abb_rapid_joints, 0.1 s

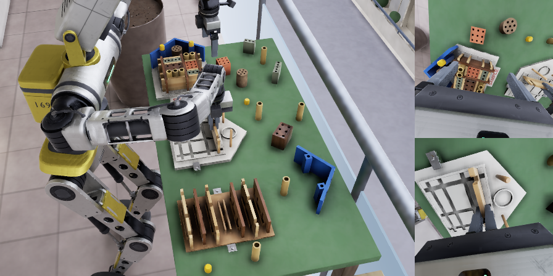R joints 101 3 -109 90 -78 72 -24, 398 51 64, 0 0 -100, 96 28 0, 7. L joints -18 117 19 117 -67 77 -126, 360 343 172, 0 0 -100, 35 -94 1, 110. Torso joints 391. Base. Camera 487 -951 1112, -7 67 -74, 100 9 -2
T_ROB_R: MoveAbsJ [101.1,3.3,-108.7,89.7,-78.3,72.4,-23.6], vmax, fine, tool0;
T_ROB_R: g_MoveTo 7.0;
T_ROB_L: MoveAbsJ [-18.2,117.3,19.1,116.8,-67.0,77.3,-126.1], vmax, fine, tool0;
T_ROB_L: g_MoveTo 110.0;
Set_torso [391.2];
Set_base [0.0,0.0,0.0];

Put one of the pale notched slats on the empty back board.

T_ROB_R: MoveAbsJ [100.9,3.2,-108.9,89.7,-78.6,72.1,-23.5], vmax, fine, tool0;
T_ROB_R: g_MoveTo 0.5;
